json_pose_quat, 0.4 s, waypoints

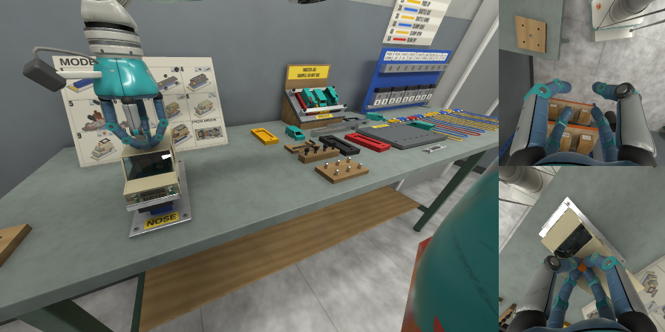R 474 -97 129, 0 4 -100, 95 -31 -1, 6, tips 0 -11 122, 12 0 122, 0 9 121, -8 0 122. L 353 279 240, 0 0 -100, -78 -62 -1, 44, tips 0 29 123, 29 0 123, 0 -28 123, -29 0 123. Base. Head -41 32. Camera 143 -59 250, 65 -55 -53, -65 -76 0
{"right": {"position": [0.474, -0.097, 0.129], "rotation": [0.016, -0.810, -0.587, -0.010], "gripper": 0.006, "thumb": [0.000, -0.011, 0.122], "index": [0.012, 0.000, 0.122], "middle": [0.000, 0.009, 0.121], "ring": [-0.008, 0.000, 0.122]}, "left": {"position": [0.353, 0.279, 0.240], "rotation": [0.003, -0.901, 0.433, -0.001], "gripper": 0.044, "thumb": [0.000, 0.029, 0.123], "index": [0.029, 0.000, 0.123], "middle": [0.000, -0.028, 0.123], "ring": [-0.029, 0.000, 0.123]}, "base": [0.000, 0.000, 0.000], "head": [-0.707, 0.557]}

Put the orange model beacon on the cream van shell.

{"right": {"position": [0.473, -0.097, 0.117], "rotation": [0.017, -0.809, -0.587, -0.007], "gripper": 0.000, "thumb": [0.000, 0.018, 0.098], "index": [-0.028, 0.000, 0.083], "middle": [0.000, -0.028, 0.083], "ring": [0.030, 0.000, 0.082]}, "left": {"position": [0.353, 0.280, 0.240], "middle": [0.000, -0.029, 0.124]}}
